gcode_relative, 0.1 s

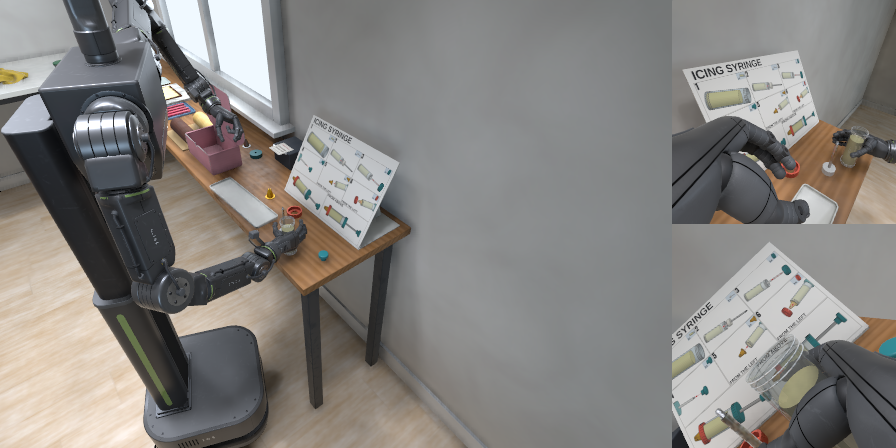R 395 20 940, 17 98 -8, 99 -17 0, 65, tips 13 0 105, 17 78 105, 3 78 105, -11 78 102, -23 82 89. L 261 301 1110, -13 -70 -71, -98 17 0, 27, tips 13 -19 104, 20 -59 105, 6 -59 105, -8 -34 55, -18 -33 50. Base. Camera 283 -918 1725, 21 74 -64, 96 -27 0

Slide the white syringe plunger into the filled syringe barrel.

T1 G91 G1 X0.0 Y0.0 Z0.0 A0.0 B0.0 C0.0 S57.3
T1 M100 (thumb) 0.0 1.7 0.0
T1 M100 (index) 0.0 -1.9 0.0
T1 M100 (middle) 0.0 -1.6 0.0
T1 M100 (ring) 0.0 -1.7 0.0
T1 M100 (little) -0.1 1.7 -0.7
T2 G91 G1 X0.0 Y0.0 Z0.0 A0.0 B0.0 C0.0 S27.9
